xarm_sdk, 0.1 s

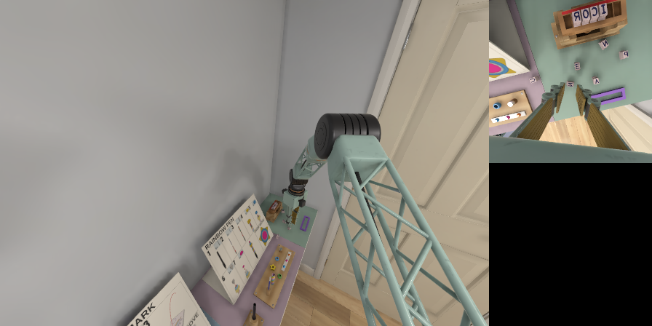R 851 421 66, 2 -1 -100, 93 -36 2, 32. Base. Camera 57 260 863, 75 49 -45, 54 -84 0
arm.set_servo_cartesian([851.2, 421.0, 66.0, 178.7, 0.3, 68.8])
arm.set_gripper_position(155)
base.move(0.0, 0.0, 0.0)

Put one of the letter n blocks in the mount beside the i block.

arm.set_servo_cartesian([850.1, 418.5, 54.9, 179.8, 0.2, 69.2])
base.move(0.1, 0.0, 0.0)
